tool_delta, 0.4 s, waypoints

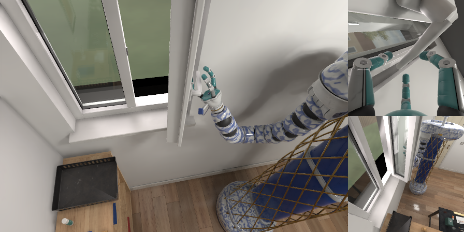R 133 580 597, -53 -77 37, 82 -57 -1, 67, tips 0 -41 147, 36 20 147, -36 21 147. Camera 2325, 4 83 56, 100 -4 0

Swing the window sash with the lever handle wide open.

R494490444491506503501t500500500i500500500m499501500
